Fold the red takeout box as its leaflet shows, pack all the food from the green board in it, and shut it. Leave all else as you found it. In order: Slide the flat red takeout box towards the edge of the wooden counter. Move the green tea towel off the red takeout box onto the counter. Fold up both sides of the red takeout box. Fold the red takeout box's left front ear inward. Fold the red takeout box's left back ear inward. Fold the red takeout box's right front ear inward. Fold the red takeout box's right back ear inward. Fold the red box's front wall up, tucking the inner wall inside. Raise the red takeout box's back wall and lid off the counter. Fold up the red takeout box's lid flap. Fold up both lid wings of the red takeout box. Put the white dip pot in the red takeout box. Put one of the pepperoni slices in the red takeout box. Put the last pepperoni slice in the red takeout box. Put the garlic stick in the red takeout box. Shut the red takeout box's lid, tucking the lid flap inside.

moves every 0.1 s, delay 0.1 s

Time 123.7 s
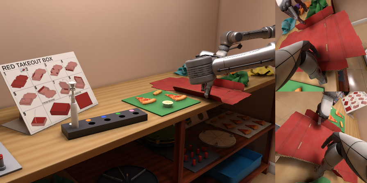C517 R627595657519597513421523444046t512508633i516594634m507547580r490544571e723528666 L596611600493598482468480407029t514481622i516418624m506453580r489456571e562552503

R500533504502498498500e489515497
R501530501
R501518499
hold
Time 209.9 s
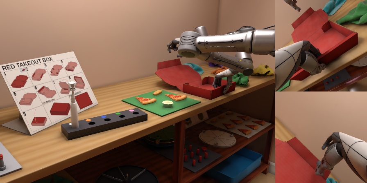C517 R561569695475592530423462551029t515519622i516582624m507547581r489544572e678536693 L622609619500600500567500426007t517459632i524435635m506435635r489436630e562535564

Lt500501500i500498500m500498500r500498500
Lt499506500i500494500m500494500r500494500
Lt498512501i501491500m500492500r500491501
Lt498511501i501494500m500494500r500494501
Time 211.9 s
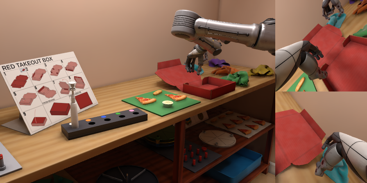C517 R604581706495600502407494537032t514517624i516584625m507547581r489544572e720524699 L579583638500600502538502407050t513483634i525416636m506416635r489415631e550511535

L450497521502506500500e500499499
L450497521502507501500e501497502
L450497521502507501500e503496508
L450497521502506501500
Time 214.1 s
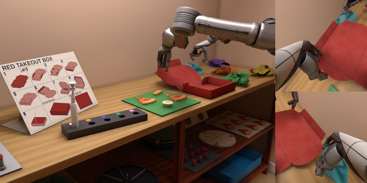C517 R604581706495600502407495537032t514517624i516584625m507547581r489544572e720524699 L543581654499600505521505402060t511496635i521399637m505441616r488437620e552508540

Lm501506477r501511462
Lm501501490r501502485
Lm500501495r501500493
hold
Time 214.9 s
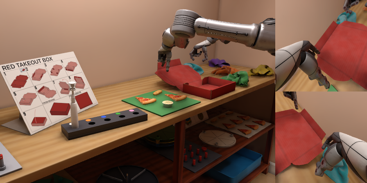C517 R604580706495600502407494537032t514517624i516584625m507547581r489544572e720523699 L543581654499600505521505402072t509510633i517389635m506453580r490456571e550517538

L501500499500500500500e497541501
Le501542501
Le503543503
Le505539505
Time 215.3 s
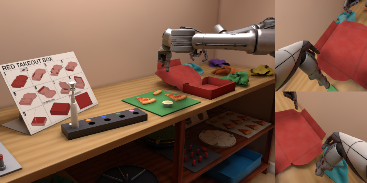C517 R604580706495600502407495537032t514517624i516584625m507547581r489544572e720522699 L543581654499600505521505402072t509510633i517389635m506453580r490456571e550534538

Le507538506
L499499498
hold
hold
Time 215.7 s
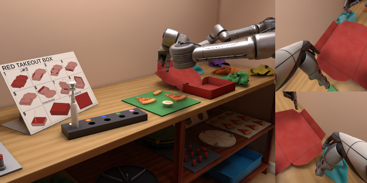C517 R604580706495600502407495537032t514517624i516584625m507547581r489544572e720523699 L543581654499600505522505402072t509510633i517389635m506453580r490456571e551544538

hold
R499503499505496505500 L500502497506503504500t501495501i500503501
R498506499510493510500 L499506496511506509500t501492501i499506501
R498506497512491512500 L499507495513507510500t502490500i500509500
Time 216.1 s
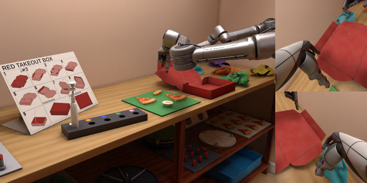C517 R604582707488599509406486532032t514517624i516584625m507547581r489544572e723526699 L542583654493599513517514402065t510505634i516393636m506453580r490456571e551547534

R497506497512491512500 L499507496514507510500t502490500i500510500
R497508498512491512500 L498508496514507510500t502491499i500509499
R497509499512491512500 L498509496514507510500t502491496i500510496
R497509499512490513500 L498508496514508510500t502490492i500510492
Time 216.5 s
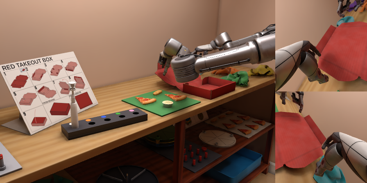C517 R601585707469592523407465514032t514517624i516584625m507547581r489544572e728536698 L541586654481592533503534406045t512492633i516407634m506453580r490456571e552558525

R498508499512490513500 L498508496514508511500t502494494i500505495
R498508499512491512500 L498509496514507511500t501496495i500504495
R497509500512491512500 L498510496513507510500t500496500i500503500
R496513501511492512500 L496513498512507509500t500487499i501513498m500500497r500500498
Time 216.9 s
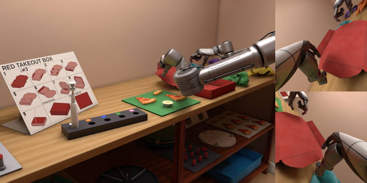C517 R599588707449580532415448494032t514517624i516584625m507547581r489544572e734553694 L540589653472580553486551415033t514484626i516415627m506453580r490456571e555570518

R495518503509494509500 L495517500510506507500t500500498i500501497m501500500r499500500
R493525507504496504500 L493524504504503502500t499498500i500503499m501500500r499500500
R490530510498498498500 L491530508498501497500t500489498i501511497m500500498r500500498
R490529509491500493500 L491529510492500492500t500502499i500497500m500500501r500500501
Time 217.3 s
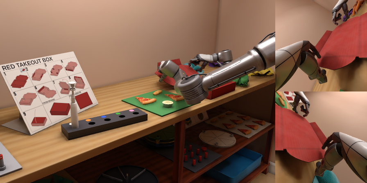C517 R596599710443575533418444485032t514517624i516584625m507547581r489544572e731568689 L537599656472575559479556420022t515477625i517424626m507453579r489456570e558575519

R491522505488501490500 L494523509489500490500t500497497i501502497m500500499r500500499
R489511496492501492500 L504512510492500493500t499506498i499493499m500500502r500500502
R486501487498500496500 L514502512496499497500t499506500i499494500
R488496486500501492500 L513496509492498500500
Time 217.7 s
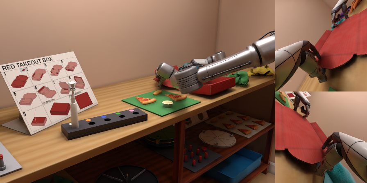C517 R591606709451584524413452492033t514517624i516584625m507547581r489544572e723561694 L538606661480584550485548414027t515480623i517419624m507453580r489456571e556568527

R494494492500502486500 L507494504486498501500
R497493497500503483500e469438515 L503493501483497502500i500498501
R498493497500504482500t501503500e466439510 L503494501483497502500
R497492496500504482500e462442505 L504493503482497501500i500498501
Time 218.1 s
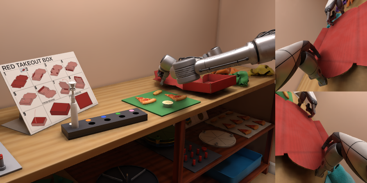C517 R589605708472592526404472496035t514514624i516584625m507547581r489544572e712538699 L539605662477593530488527405035t514486624i516416625m507453580r489456572e553556535

R496492494500503482500t501505499 L506492504482496501500t501496500
R494494493499503481500 L508493505482497501500t501494500
R492496491497503481500t502508499 L509496507482497500500t501492499
R489501490495502483500t502510499 L509502509483498497500t502489499
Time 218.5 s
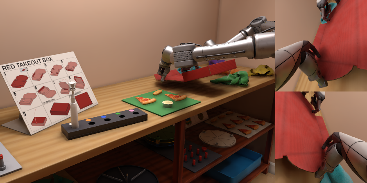C517 R589604708498597524400498499039t513511623i516584625m507547581r489544572e696518698 L540604662476597504491502400040t513490624i516415625m507453580r489456572e554543548

R487507491493502484500t502512500 L509508512483498494500t502487499
R487513495491502485500t502511500 L506514512485498491500t502488499i500501500
R489515497490501488500t502509500 L504517509487499490500t500494501i500504500r500500499
R492508495493500493500e470504490 L504511505492500494500t500493501i501507499m500500497r500500497
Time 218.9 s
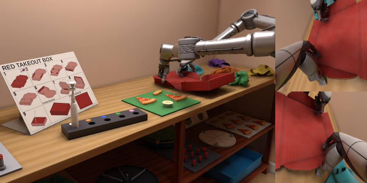C517 R586610707518598511402518500033t514516624i516584625m507547581r489544572e679512693 L541611666488598482491481402033t514485624i516416625m507453580r489456571e564541565

R496501494e484502494 L505502501497500498500t501489499i502509498
Rt502508498 Lt501488499i501506499m500500496r500500497
Lt501491499i500501500m500500497r500500497
Lt501499498i499491501m500500503r500500503
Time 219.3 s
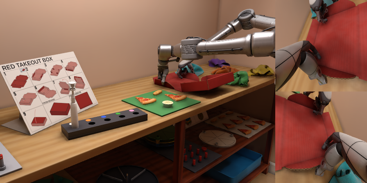C517 R586610706520598509402520499032t514518624i516584625m507547581r489544572e677511692 L542611666490597480491479403028t514483625i517425624m507453576r489456567e566541568

L504501501
R501499498 L501499498i499494501
Lt501496499i499494502
Lt501495499i499494502
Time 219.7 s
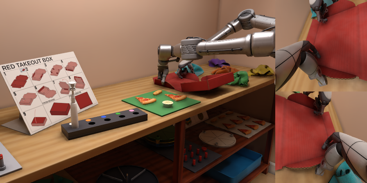C517 R586610706520598509402520499029t515520624i516584625m507547581r489544572e677511692 L542611666490597480490479403032t514485624i517419624m507453580r489456571e565541567

Rt501504498 Li499494502
Lt501495499i499493502
Ri499500501
L503500500i498492502
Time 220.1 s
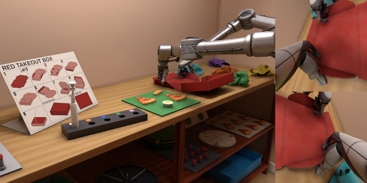C517 R586610706520598509402520499029t515520623i516584625m507547581r489544572e677511692 L542611666490598480490480403032t514484624i517418624m507453580r489456571e565541567

Rt501503500 L505502502t501495499
Ri500501500 L507504502499500501500i498491502
Ri500502500 L506507501
L504509500i499490503
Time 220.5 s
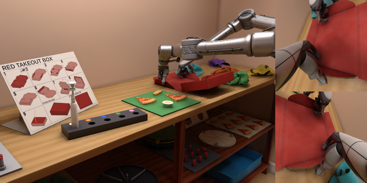C517 R586610706520598509402520499031t514518624i516584625m507547581r489544572e677511692 L543612666489598481491480403031t514484624i516419624m507453580r489456571e566541568

L504510499i498489503
Rt501504499 L504510499t501494499i498488503
Li498487503
Lt501493500i498486504
Li498485504
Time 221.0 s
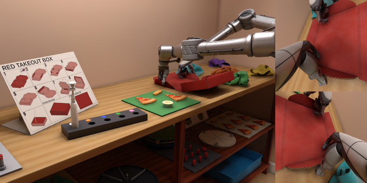C517 R587610706520597509402521499031t514518624i516584625m507547581r489544572e677512692 L543612667489598481491480402031t514484623i517420623m507453580r489456571e566542568

Li498484505
R496498496500500501500 L504511499t501492499i498483504
R491496493500501504500 Li498482504
R486494490500501508500 L504512499i498481504
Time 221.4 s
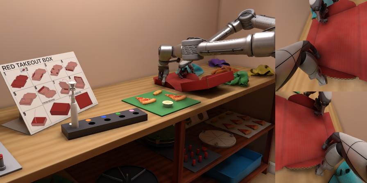C517 R586610706519598509402519499032t514518624i516585625m507547581r489544572e677512692 L543612667489598482491481402031t514484623i517420623m507453580r489456571e566542568

R486496489500501513500i500499500
R487500488500500516500t501506498 L504512499t501492500i498480505
R490507489499499514500 Lt501492500
R492513490499500510500t501509499 Li498480504
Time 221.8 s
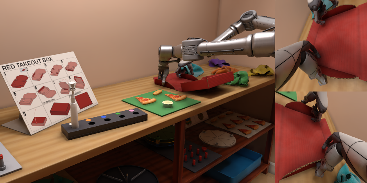C517 R581609703501600510400501500035t514514623i516584625m507547581r489544572e683518695 L543612666489598482491481402031t514483624i516419624m507453580r489456571e566542568

R493512492t502510499 Lt501492499
Rt502510500 Li498480504
R497504498t501509500 Li498479504
Rt501506500
